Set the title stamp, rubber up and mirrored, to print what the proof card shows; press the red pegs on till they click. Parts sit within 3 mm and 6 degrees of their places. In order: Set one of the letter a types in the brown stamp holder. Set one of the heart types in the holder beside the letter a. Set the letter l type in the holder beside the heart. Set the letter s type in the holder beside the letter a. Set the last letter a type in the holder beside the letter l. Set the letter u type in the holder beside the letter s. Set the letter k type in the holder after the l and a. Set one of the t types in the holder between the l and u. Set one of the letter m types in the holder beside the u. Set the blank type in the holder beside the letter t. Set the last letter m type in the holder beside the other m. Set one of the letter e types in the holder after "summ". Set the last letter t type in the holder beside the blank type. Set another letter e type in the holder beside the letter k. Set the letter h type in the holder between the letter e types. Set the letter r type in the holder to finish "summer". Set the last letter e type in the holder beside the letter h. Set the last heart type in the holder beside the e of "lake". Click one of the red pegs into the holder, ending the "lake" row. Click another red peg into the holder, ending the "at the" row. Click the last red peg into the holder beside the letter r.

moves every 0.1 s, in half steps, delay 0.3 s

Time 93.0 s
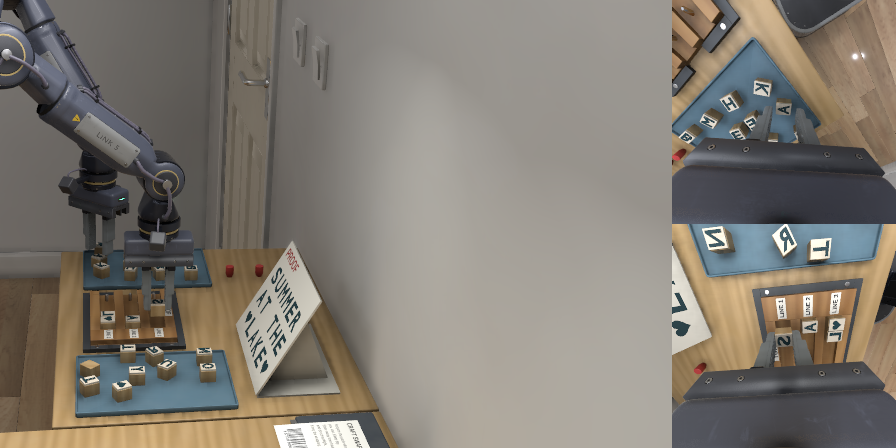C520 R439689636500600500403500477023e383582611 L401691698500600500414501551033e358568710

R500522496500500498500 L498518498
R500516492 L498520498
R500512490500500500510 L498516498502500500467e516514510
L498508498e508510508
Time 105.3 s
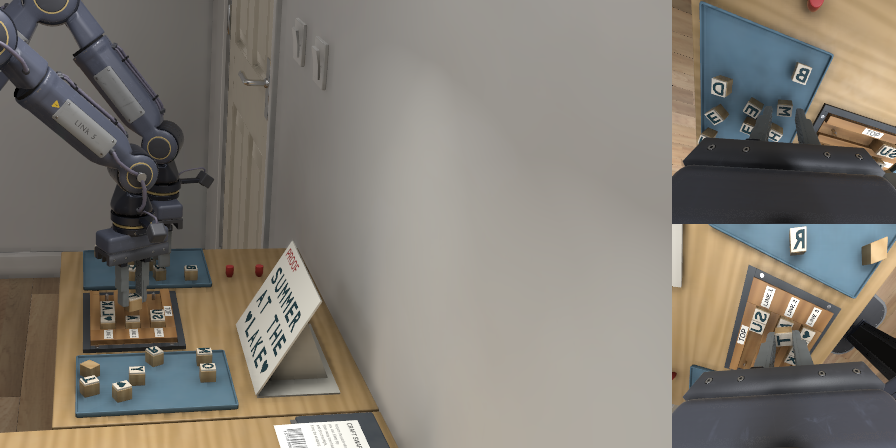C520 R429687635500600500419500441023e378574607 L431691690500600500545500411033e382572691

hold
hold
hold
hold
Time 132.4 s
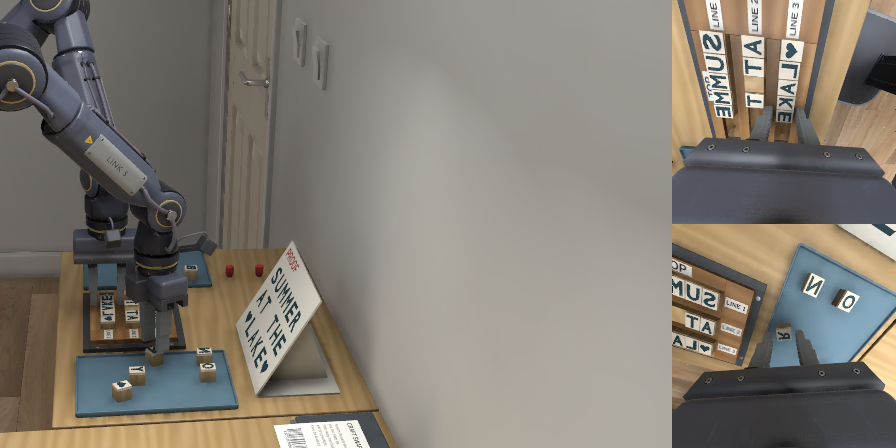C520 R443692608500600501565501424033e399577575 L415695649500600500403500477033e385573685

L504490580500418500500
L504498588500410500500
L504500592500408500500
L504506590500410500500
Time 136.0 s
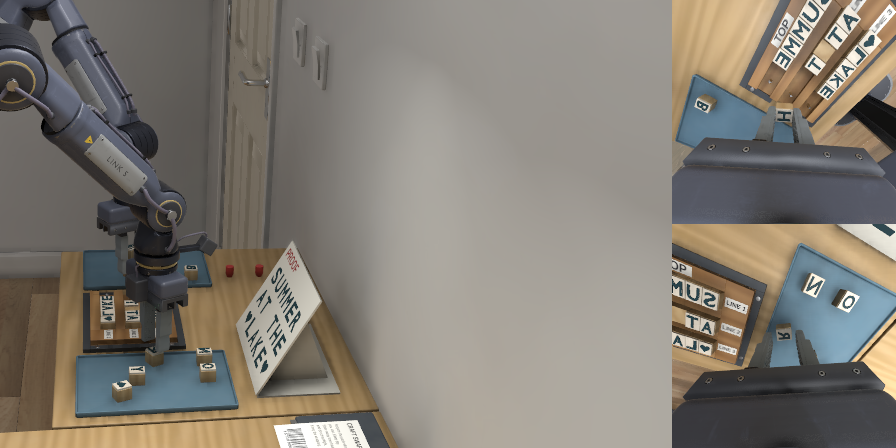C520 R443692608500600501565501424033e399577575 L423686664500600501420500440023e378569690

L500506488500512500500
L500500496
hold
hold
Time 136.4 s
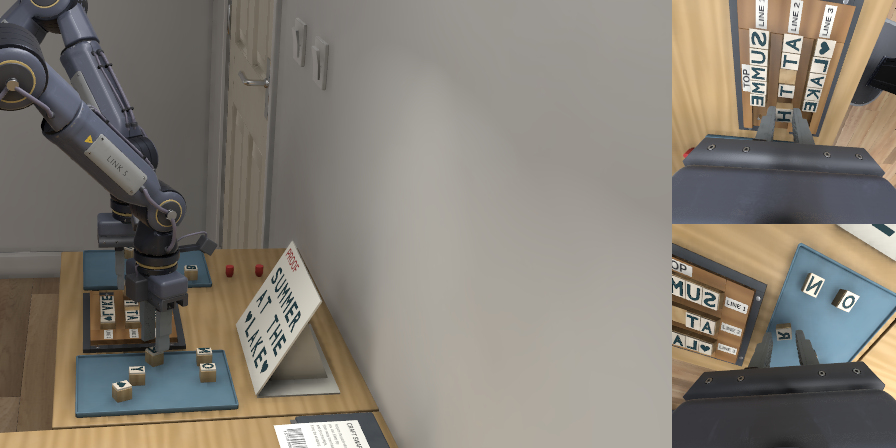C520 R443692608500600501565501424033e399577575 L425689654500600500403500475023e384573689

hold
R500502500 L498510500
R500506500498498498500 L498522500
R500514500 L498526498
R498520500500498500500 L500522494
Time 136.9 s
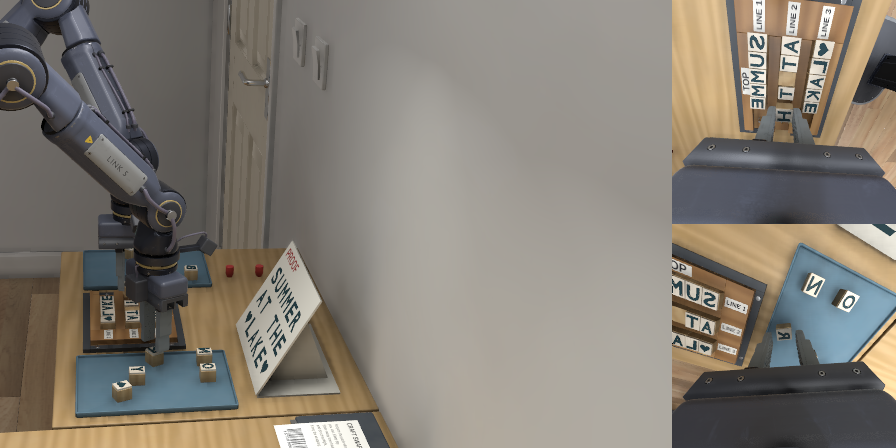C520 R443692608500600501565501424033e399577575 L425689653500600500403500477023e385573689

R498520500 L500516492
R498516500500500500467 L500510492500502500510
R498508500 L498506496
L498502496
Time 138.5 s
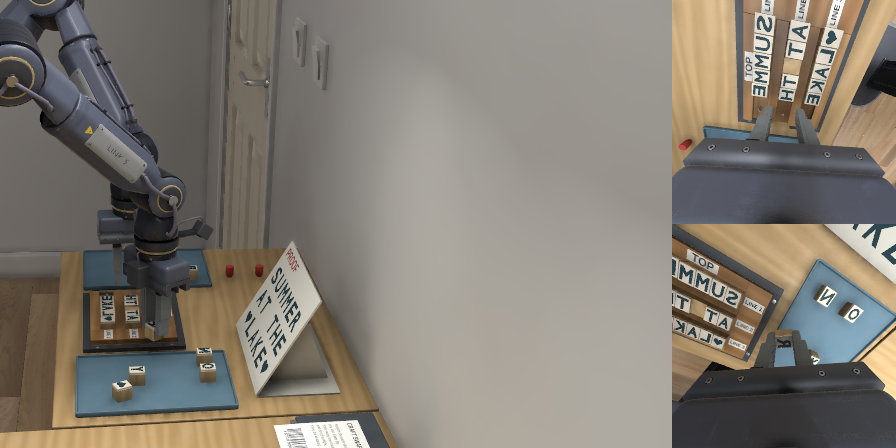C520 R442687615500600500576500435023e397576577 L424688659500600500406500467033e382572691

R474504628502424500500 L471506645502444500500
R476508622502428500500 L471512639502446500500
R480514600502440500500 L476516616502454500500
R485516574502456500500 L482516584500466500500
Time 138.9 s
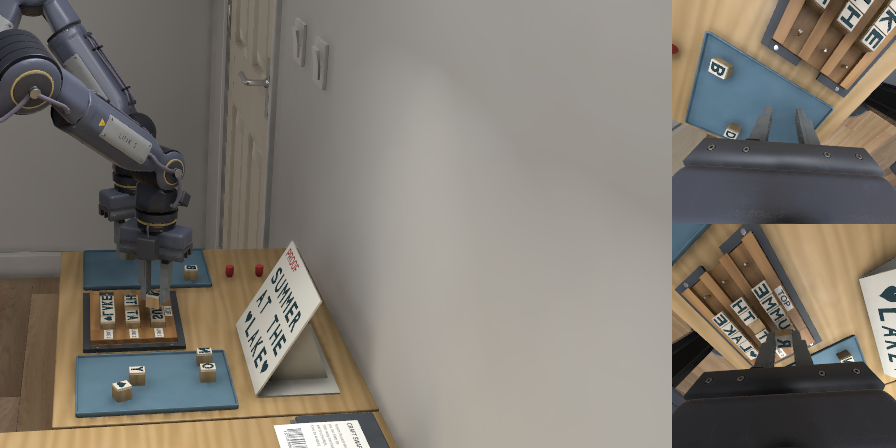C520 R437686641500600499598500483023e399581588 L418688689500600499426500433033e370569701

R491510538502476498500 L489510542500482500500
L496502514
R498498498
R498498496500500500500
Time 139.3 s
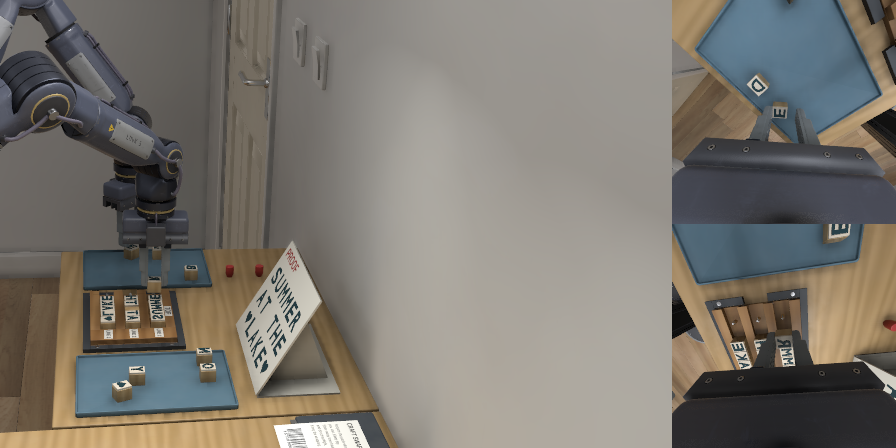C520 R434689660499600500598501522023e400591600 L414691711500600499449500414033e366570708

hold
R498500498
R498510498 L500504498
R498520498 L500508498
R500524496 L500514498
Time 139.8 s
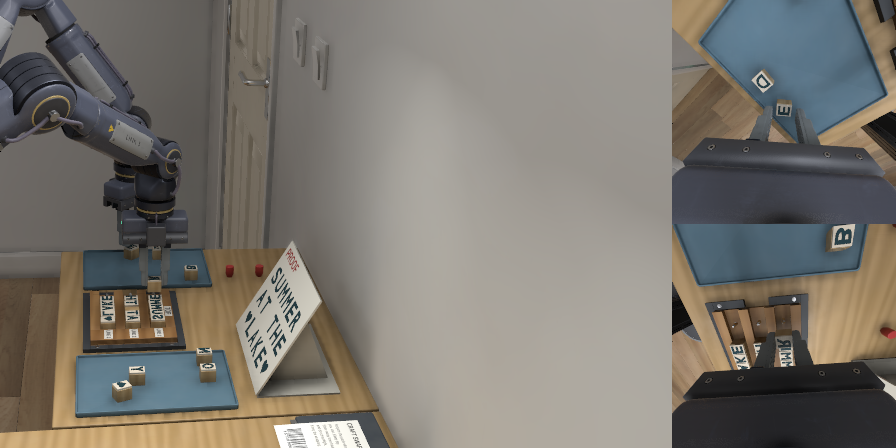C520 R434689661500600500597500523023e400592601 L414691712500600500449500414033e365571708

R500522494 L498518498
R500518490 L498520498
R500512490500500500510 L498516498500500500467
L498510498
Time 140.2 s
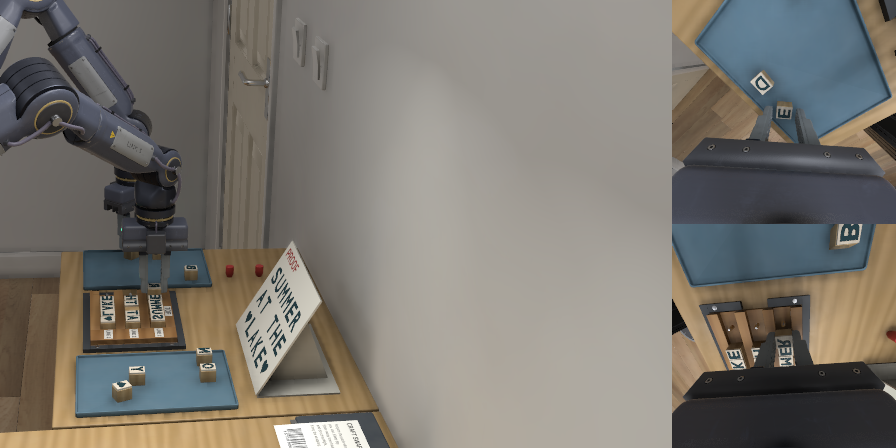C520 R434693660500600500597500523023e401593602 L414694712500600500449500414033e367572709

hold
R498500496 L498498498
hold
hold
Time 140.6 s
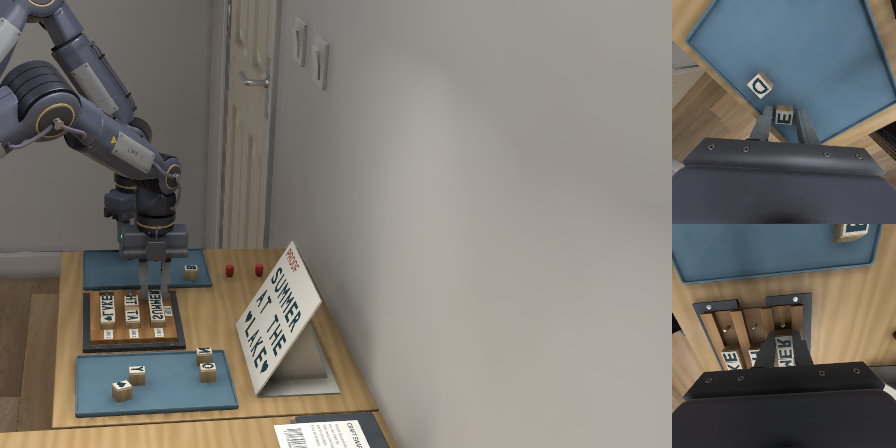C520 R434696659500600500597500523023e401594602 L414697712500600500449500414033e369574709

R498496498 L500494498
R498480498 L498474498
R498464496500502500500 L498454496502498500500
R498458478500520500500 L500450484502484500500
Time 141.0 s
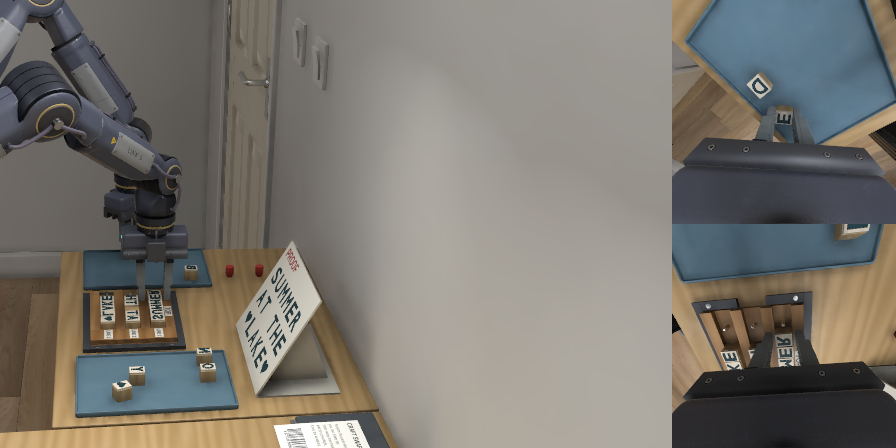C520 R434696659500600500597500523033e401595602 L414697712500600500449500414023e369574709

R501464456500542500500 L505460468500464500500
R501476424500572500500 L509472448500438500500
R500490402500594500500 L509482434500420500500
R502498386500608500500 L511490424500408500500
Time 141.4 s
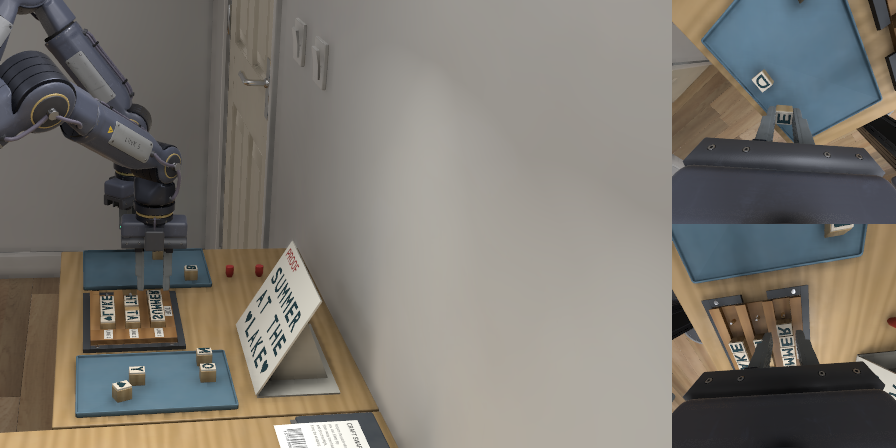C520 R434689656500600500599500514033e400591600 L414689710500600500456501410023e365570707

R502498386500610500500 L511496422498406500500
R500498386500610500500 L511500424498406500500e527496457
R500498388500608500500 L511500426500408500500e525496452
R502498388500610500500 L511498424500406500500
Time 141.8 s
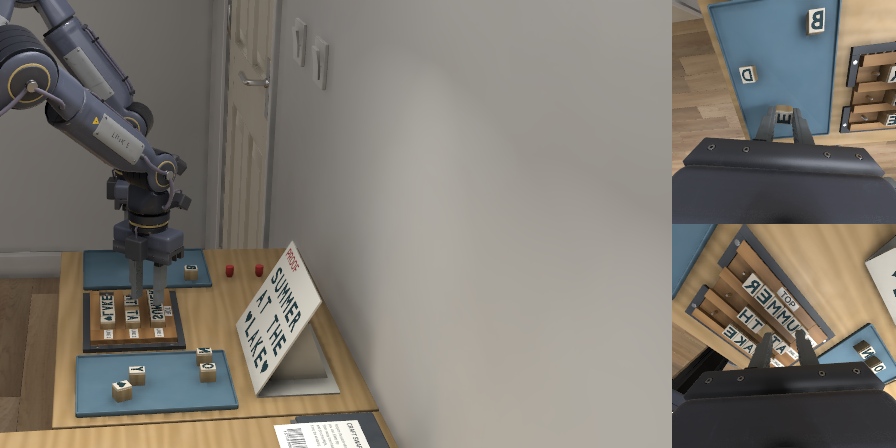C520 R435688636500600500586500449033e397580591 L417686697500600500512500401023e367566698

R502498386500612500500 L511498422500404500500
R500500388500608500500 L511498424500406500500
R500500386500610500500 L511498422500406500500
R502506386500608500500 L513502424500406500500
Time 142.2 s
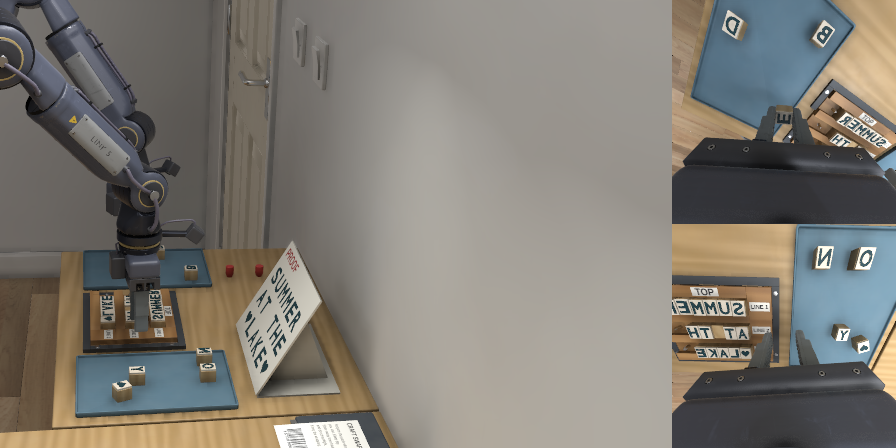C520 R435687613500600500525500403033e392572583 L419686681500600500571500429023e373564688

R502512390498606500500 L511508426500408498500
R500518412498586502500 L509514440500426498500
R499516434500564500500 L507516456500446498500
R499510464500534500500 L502510478498470500500
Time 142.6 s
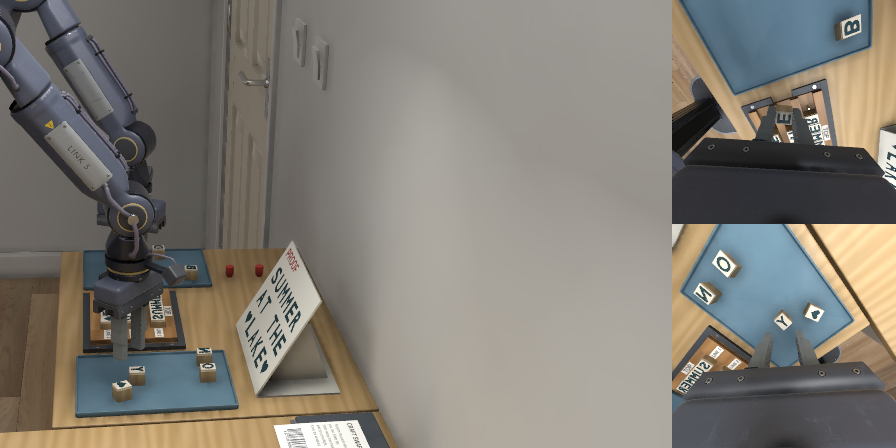C520 R436689590500600501449501414033e389568577 L422687666499600500599501489023e377564673

R498502488500512500500 L500502492498488500500
L498498500
hold
hold
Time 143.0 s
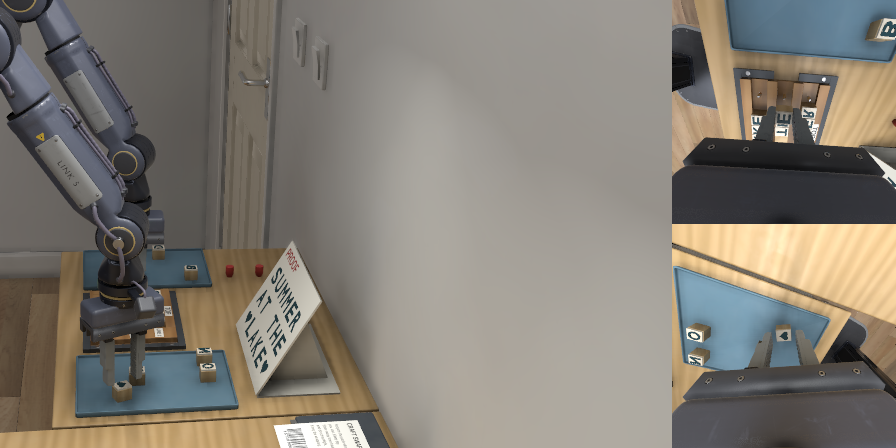C520 R436691578500600500420500440033e390569574 L424689658500600500597500523023e381565663

L498498500502500500500
R500502500 L498506500
R498506500 L498516498
R498512500 L498524496
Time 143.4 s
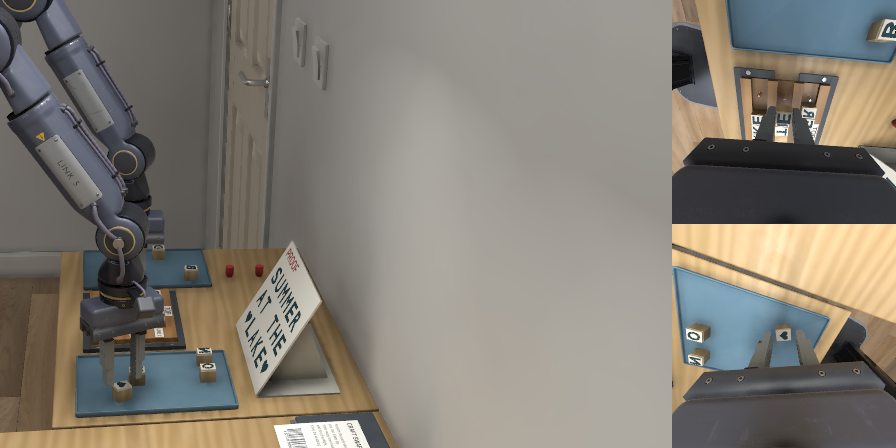C520 R436691578500600500420500440033e390569575 L424689658500600499597500523023e381565663

R498518500 L500526494
R498520500 L500522494
R498518502500502498500 L500514494
R498514500500502498467 L498508494500500500510
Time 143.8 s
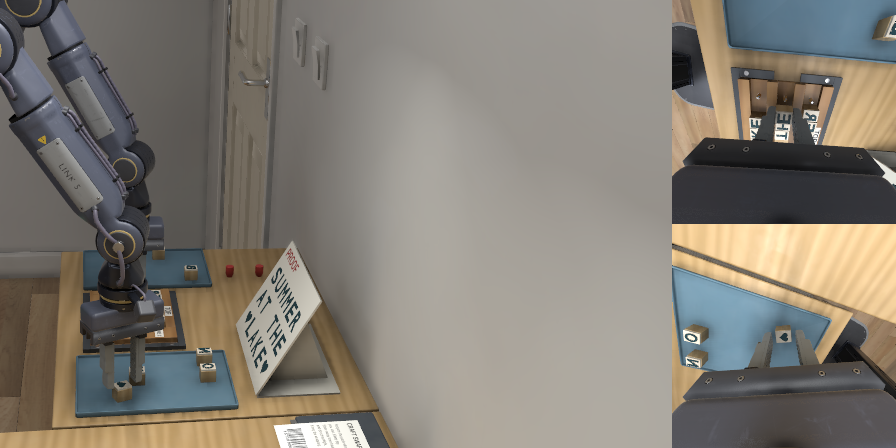C520 R436693578500600500420500440033e391570575 L424693657500600500597500523023e383567662

R498506500500500500500 L500502496500500500508
L500500496
hold
hold
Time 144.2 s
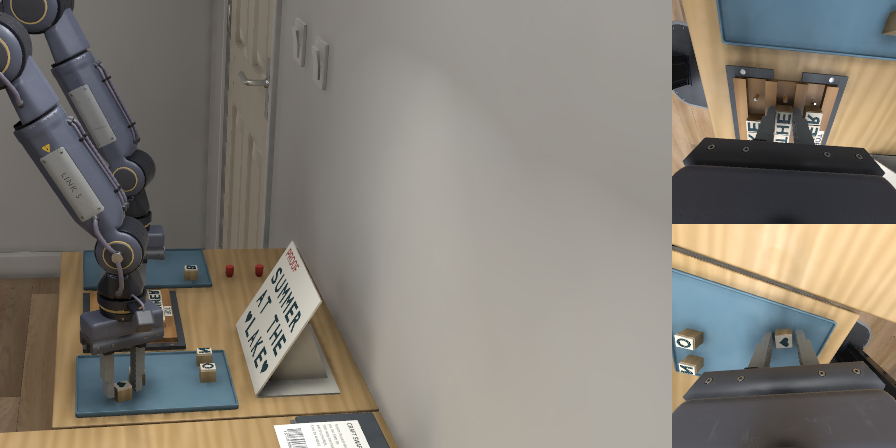C520 R436697579500600500419500441033e394572576 L424696657500600500597500523023e385569660

hold
R498486500 L498490500
R498464500 L498472500
R496452508500490500500 L504460506500510500494
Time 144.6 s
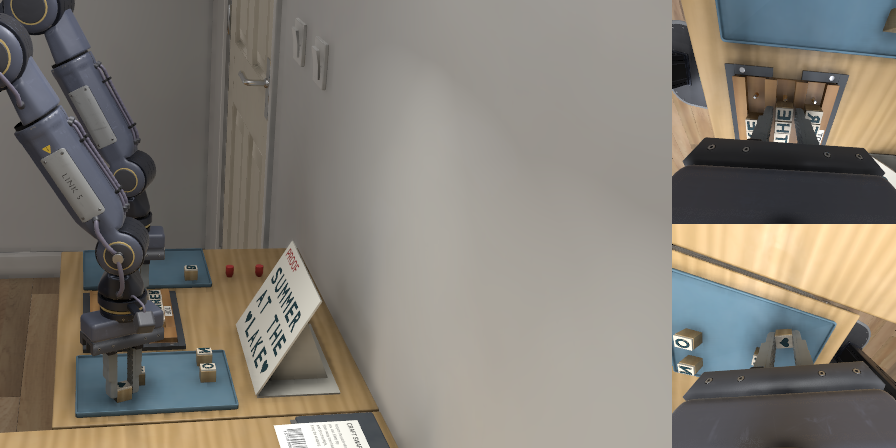C520 R436697579500600500419500441023e394572576 L424696656500600500597500523031e386569660

R492454526500474500500 L514460516500530500500
R485466550500452500500 L531470531500556500500
R477478574500426500500 L549484545500586500500
R472488589498410500500 L561494555500604500500
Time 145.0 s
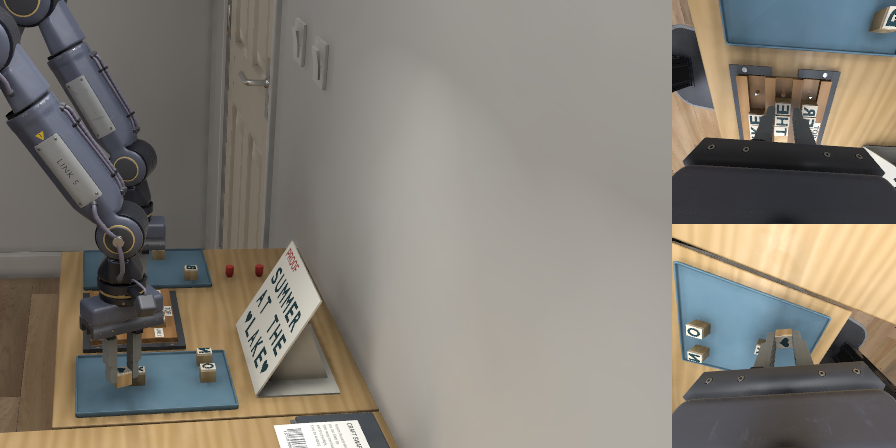C520 R436690580500600500422500437023e390569575 L425690657500600500598500518025e382567661

R472494593500404500500 L563500559500610500500
R472498595500404500500 L563498559500610500500
R470500593502404500500 L563500557500610500500
R470500591502406500500 L561498555500610500500e525546566
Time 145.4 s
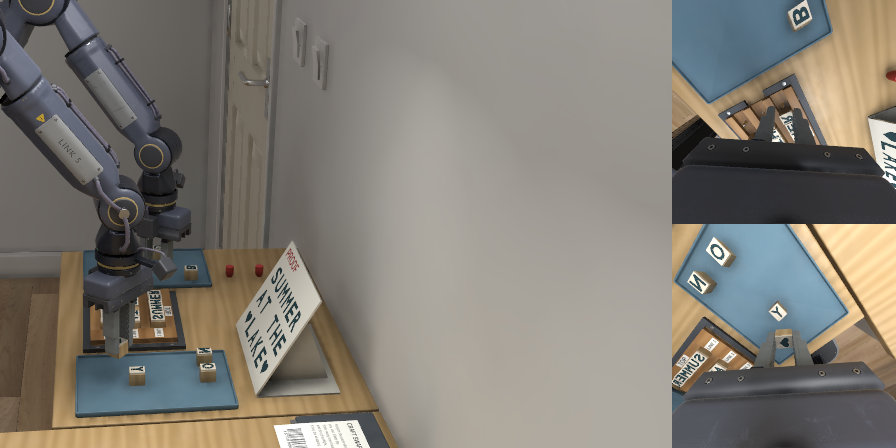C520 R431686595500600500466500406023e386566577 L436687666500600500591500458025e384568672

R472498591500406500500 L561498557500610500500
R470498593500404500500 L563498557500612500500
R472498593500404500500 L563500557500610498500
R472498591502406500500 L563502555500610498500
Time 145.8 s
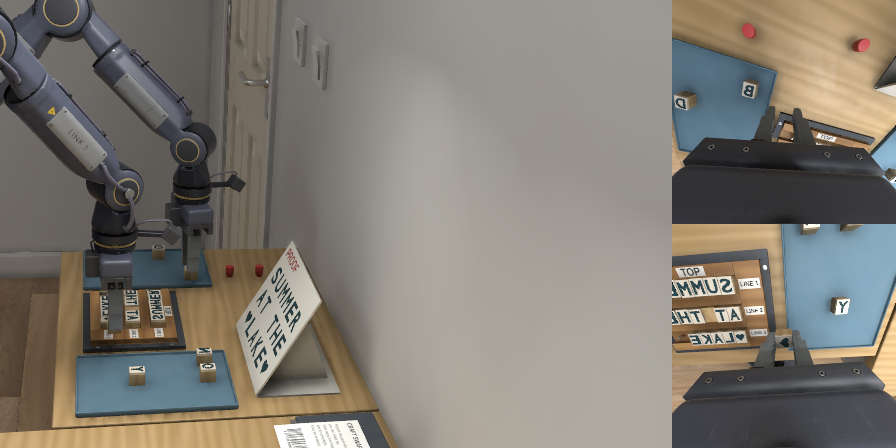C520 R426686614500600500533500406023e387567581 L449687678499600500534500406025e389577686

R470498593502404500500 L563504557500612500500
R470502591502404500500 L563508555500612500500
R472508591500404500500 L563512555500610498500
R474510580500418500500 L553516547500596498500
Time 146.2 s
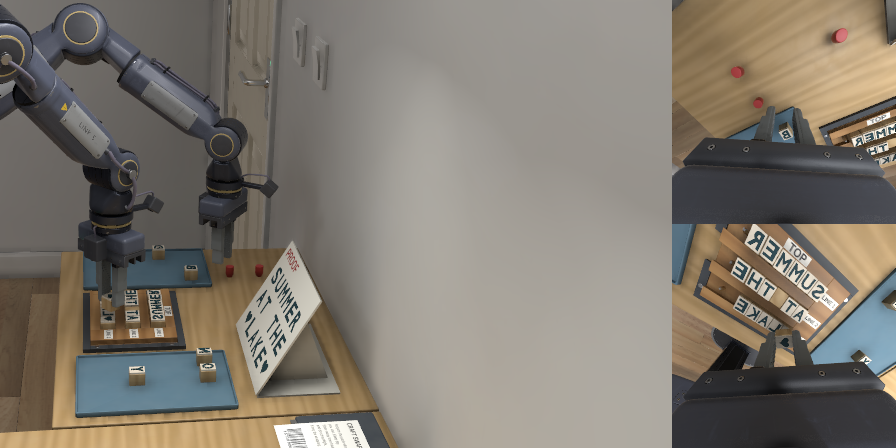C520 R420686634500600500586500449023e389571587 L462688691500600500457500410025e394588696

R481512560502438500500 L539516535500572500500
R487512534502460500500 L524512520502546498500
R494508516502480500500 L512506510502526498500
R496502506500492498500 L504500504
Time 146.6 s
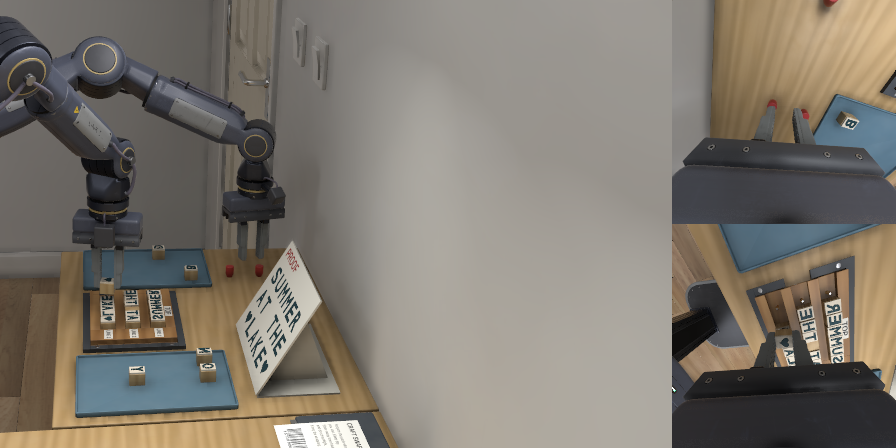C520 R415688652500600499600501509023e393579595 L474691702499600499408499461025e400603701

hold
R498498498500500500500 L498498498500500500500
hold
hold
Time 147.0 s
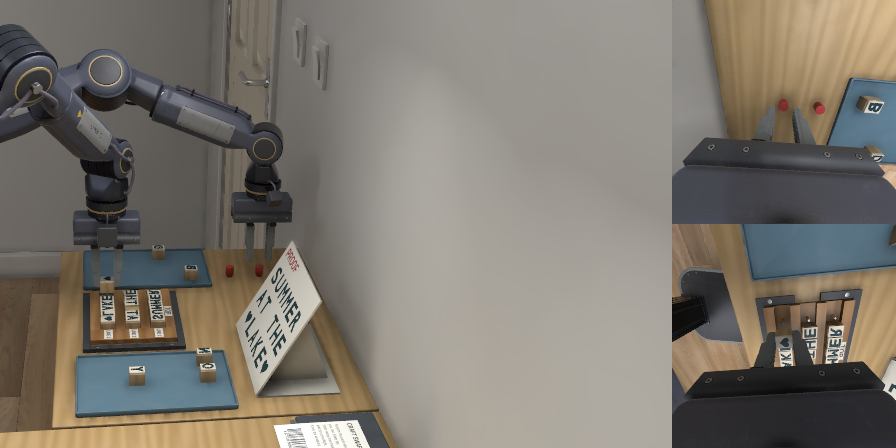C520 R414689656500600500597500524023e394582598 L477692704500600500403500477025e402609701

hold
hold
R498498496
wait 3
R498510498 L500502496
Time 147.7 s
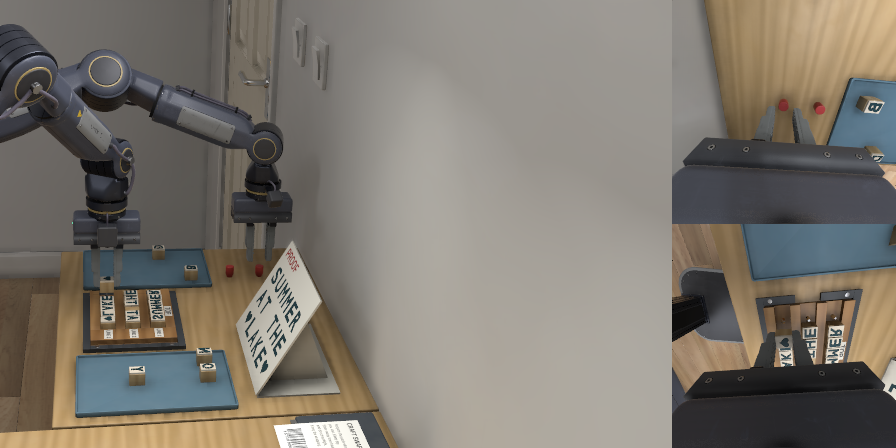C520 R414689656500600500597500523023e394581597 L477693704500600500403500477025e402609701

R498522496 L500508496
R500528494 L500516498
R500524492 L498518500
R500516492 L498518498
R500510492500500500510 L498516498500500500475
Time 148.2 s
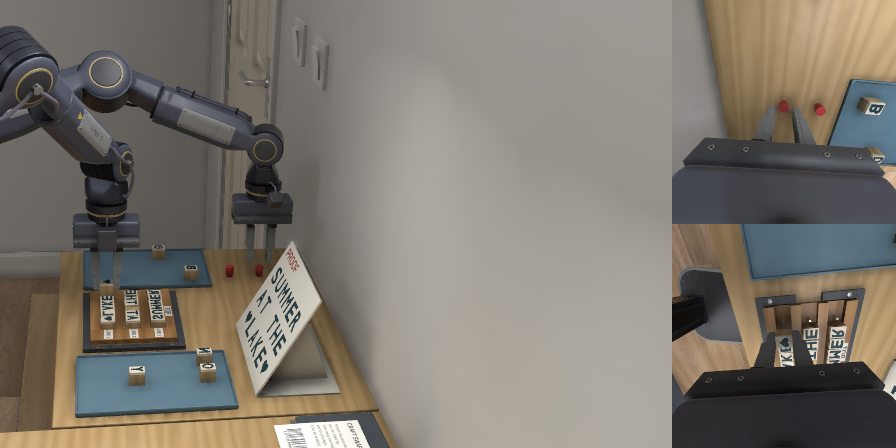C520 R414691655500600500597500523023e394583598 L477694704500600500403500477025e403610701

R500506492500500500508 L498510498
hold
hold
hold
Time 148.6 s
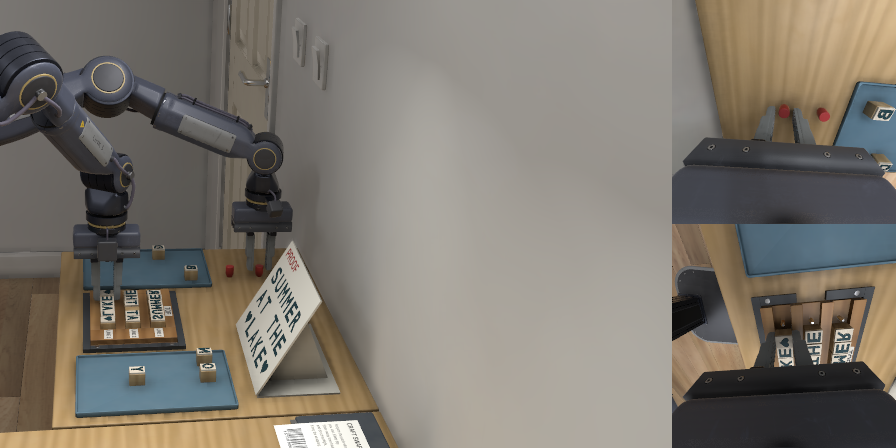C520 R414695655500600500597500523023e396584599 L477698704500600500403500477025e404612701

hold
R498494500 L498494500
R498480500 L498474500
R498464496500500498539 L494454496
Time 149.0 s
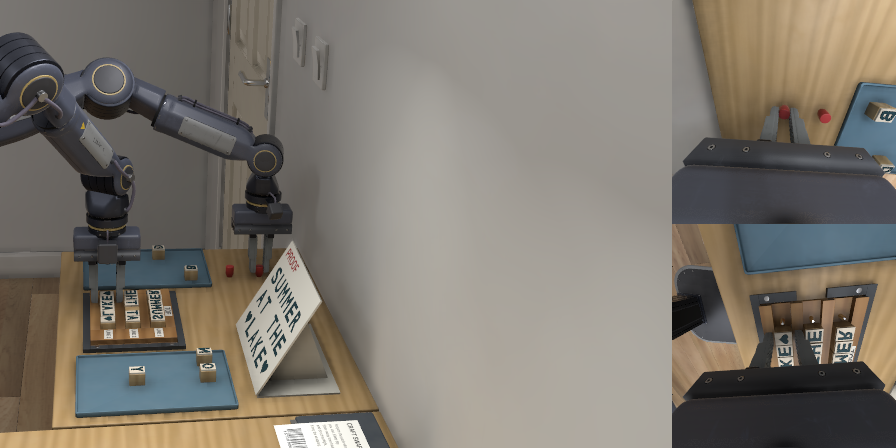C520 R414696654499600500597500523031e396584598 L477698704500600500403500477015e404612701

R502458476 L474448482
R509462452500500500500 L451456465
R518478420 L421468444
R522490398 L397476428
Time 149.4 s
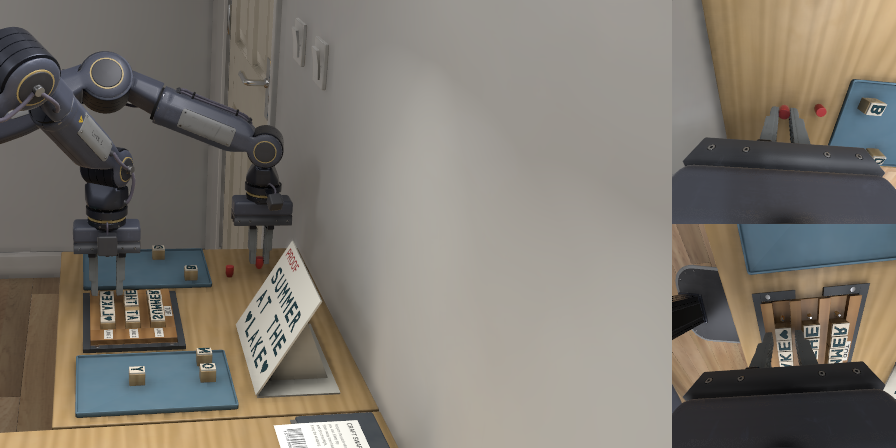C520 R414691653500600500597500523031e395582597 L477693703500600500403500477015e403609701

R526492384 L382484420
R528486379 L376490414e442424497
R528478377 L374496414
R528468375 L372498412
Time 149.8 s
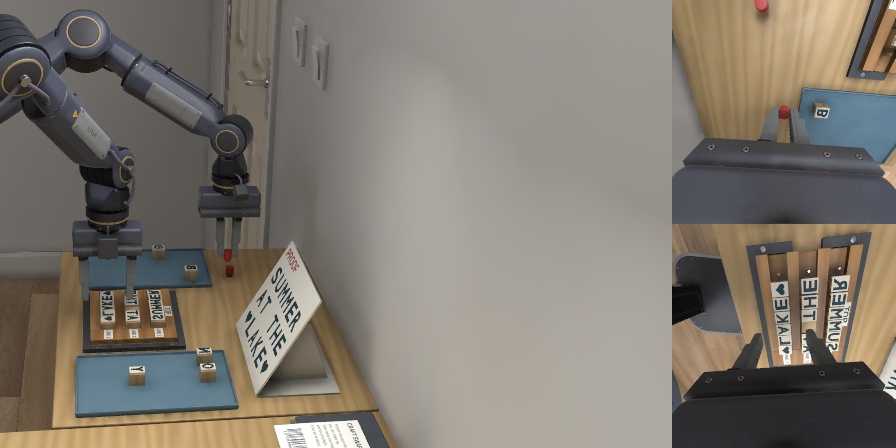C520 R418687636500600500597500523069e395576585 L459687692500600500403500477015e393592703

R526462376 L372502412
R528460377 L372508412
R522468400 L397512430
R515478432 L429514453
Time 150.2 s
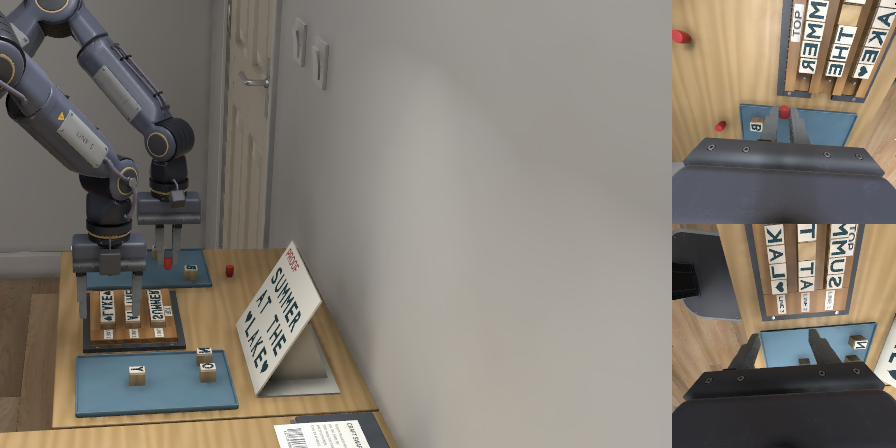C520 R425682611500600500597500523070e393570566 L434686674500600500403500477015e382577700

R507486460 L459512473
R502492478 L478506486
R500496490 L488502494
R500498496 L494500496
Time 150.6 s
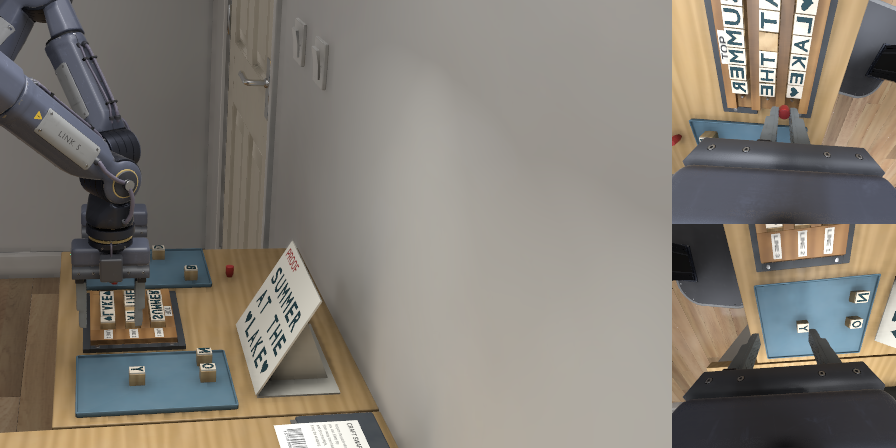C520 R429676593500600500597500523070e387566551 L415689661500600500403500477015e377570694

hold
hold
hold
hold
hold
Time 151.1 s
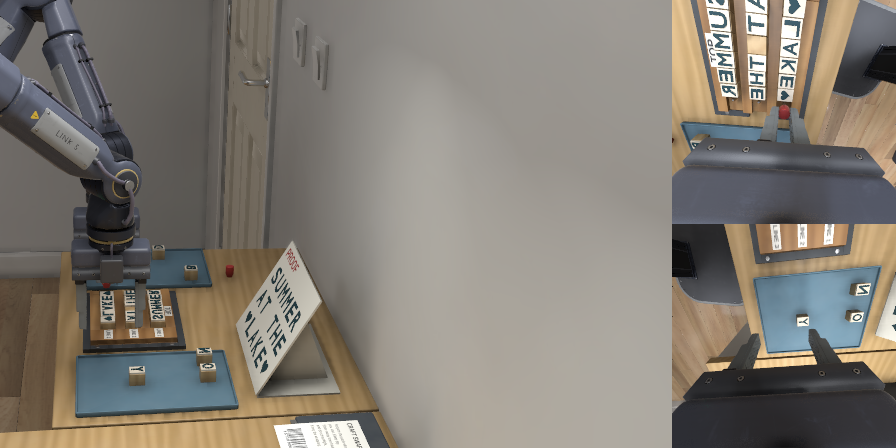C520 R430676590500600500597500523070e386566549 L413689660500600500403500477015e377569693

R498500502
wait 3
L498500500
L498506500
L496510500
L496512498
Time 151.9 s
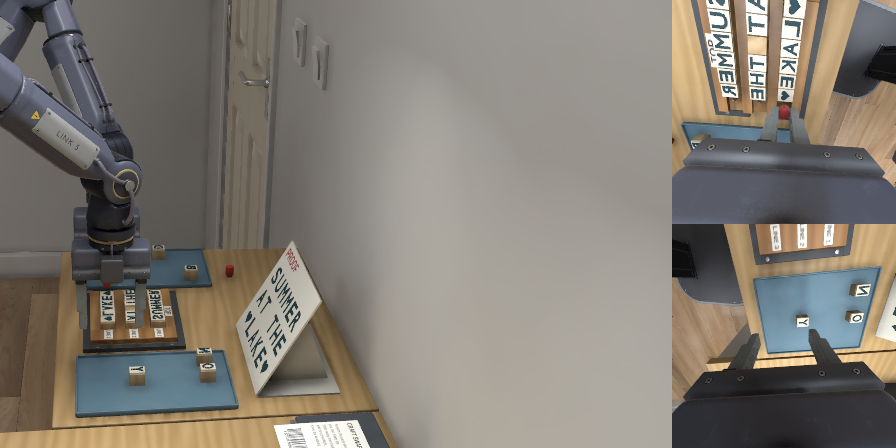C520 R430676591500600500597500523070e387566550 L413689660500600500403500477015e377569693

L498510498
L498510500
L500510502500500498500
L498510500
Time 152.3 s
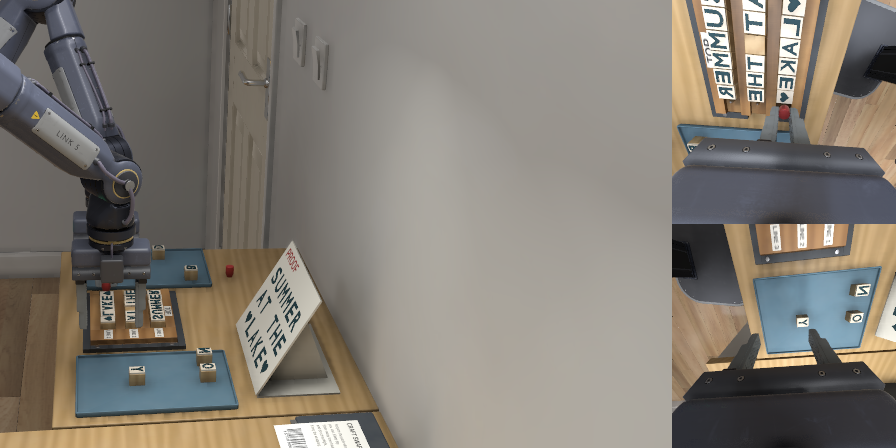C520 R430676591500600500597500523070e387566550 L412692660499600500403499477015e378570692

L498510500
L498512500
L498512498
L498512498
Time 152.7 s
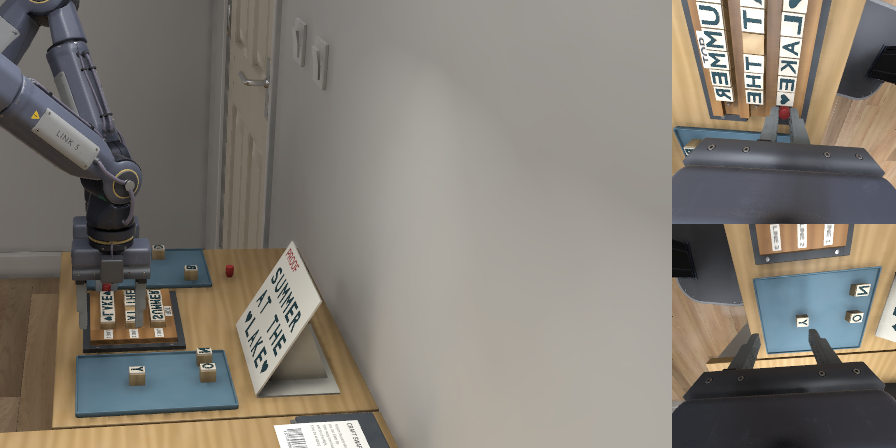C520 R430676591500600500597500523070e387566550 L413694660500600500403500477015e380571692

L498510500
L498512500
L498512498
L498498500
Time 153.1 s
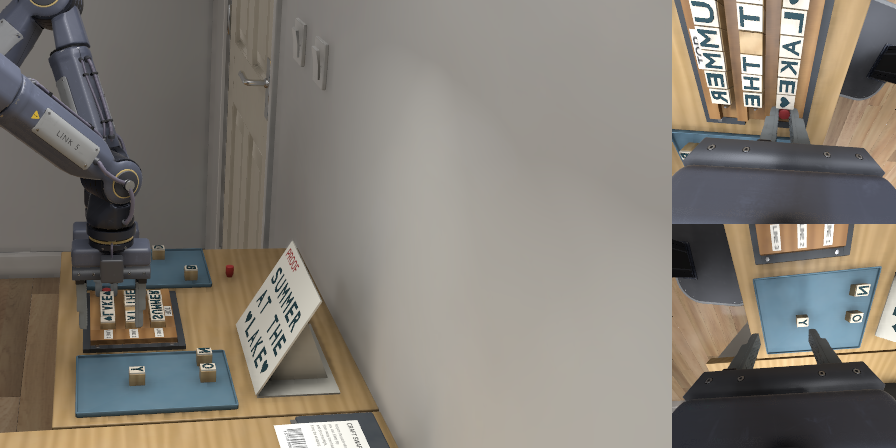C520 R430676591500600500597500523070e386566550 L413696660500600500403500477015e382572691

hold
hold
L498500498
hold
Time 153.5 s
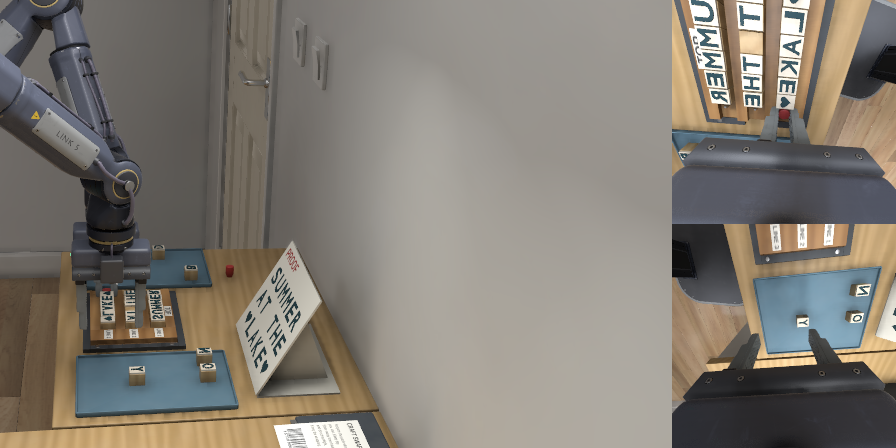C520 R430676591500600500597500523070e387566550 L413696660500600500403500477015e382572691

hold
L498498498
L498498498500500500510
hold
L498496498
hold
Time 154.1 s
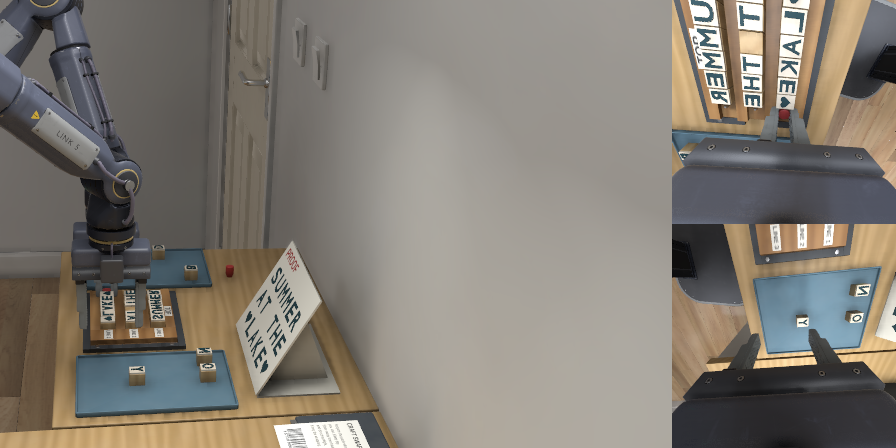C520 R430676591500600500597500523070e386566550 L413696660500600500403500477015e382572691

L498496500
L498482500
L502466502
L516460514
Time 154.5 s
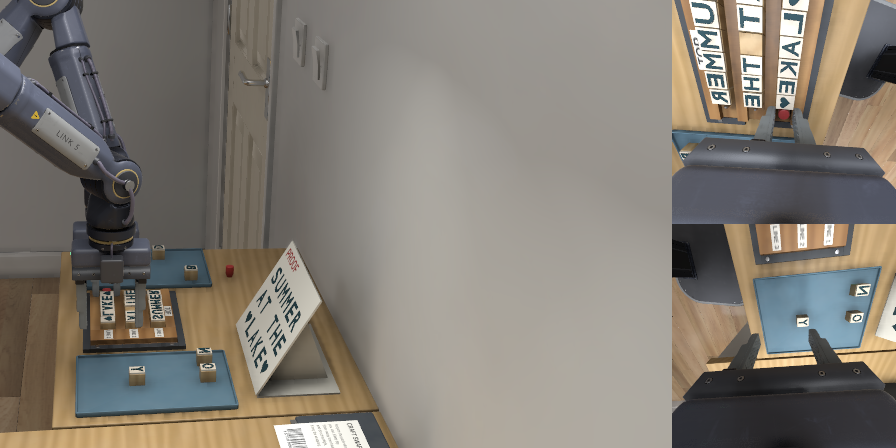C520 R430676591500600500597500523070e386566550 L413696660500600500403500477025e382572691

L535462531
L563476553
L585490568
L597498578
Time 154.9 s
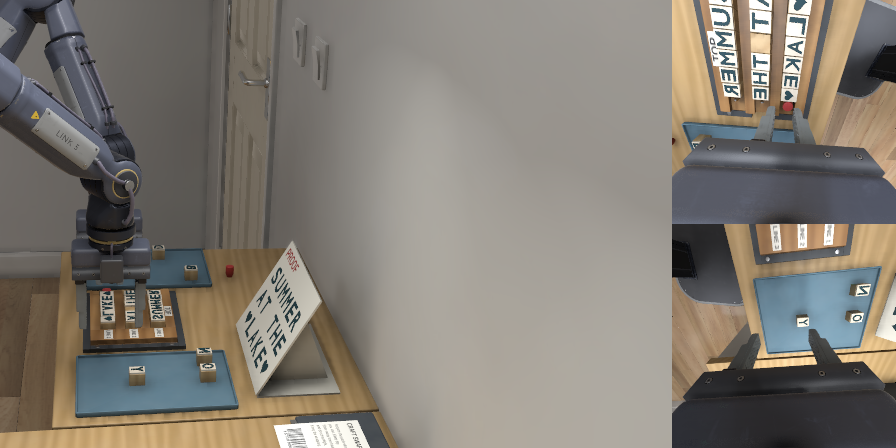C520 R429676591500600500597500523070e386566550 L415690662500600500403500477025e378570693

L596500580
L596504580
L596506580
L596512580
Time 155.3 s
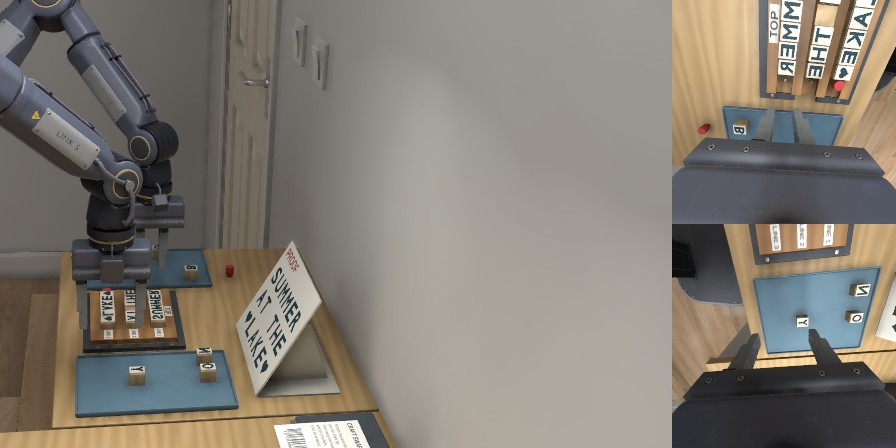C520 R430676591500600500597500523070e387566550 L433687676500600500403500477025e380574699

L593516576
L573518559
L549514539
L528508521
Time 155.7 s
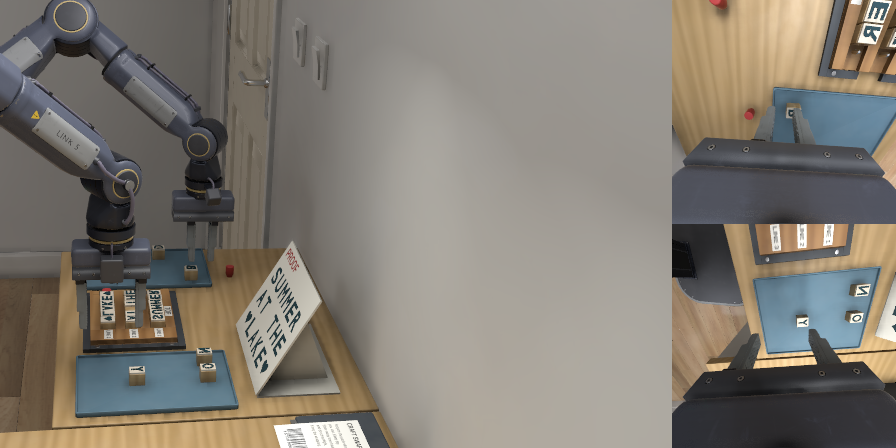C520 R430676591500600500597500523070e386566550 L453690693499600500403499477025e387586704

L512504508
L504500502
hold
hold
